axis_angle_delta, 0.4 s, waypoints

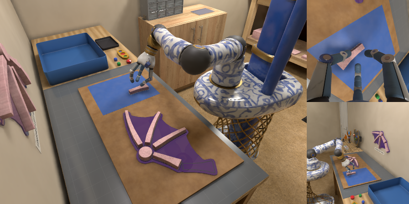R 481 -122 69, 50 12 -86, 61 -75 26, 39, tips 0 -27 147, 24 14 147, -24 14 147. Camera 631 689 624, -20 -73 -65, -95 30 -4

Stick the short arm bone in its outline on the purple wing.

position: -0.3 -0.1 -3.3; rotation: -0.24 0.96 -0.17 0.1; gripper: 3.9; thumb: 0.0 0.0 0.0; index: 0.0 0.0 0.0; middle: 0.0 0.0 0.0
